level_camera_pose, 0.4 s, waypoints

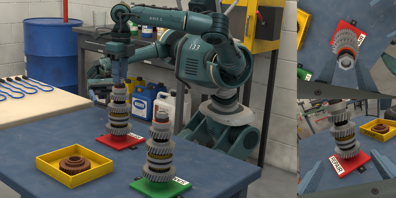R -126 449 1452, 34 26 -90, -94 0 -35, 92. L -80 333 1331, 0 100 1, 48 -1 88, 37. Base. Camera 1362, 1 29 96, 100 -4 0
R468612613534526410406500465092 L480583583500600501548499588037 B500500500

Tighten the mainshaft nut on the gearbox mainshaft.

R468612613534525409406500465092 L480583583500600501548499588000 B499500500
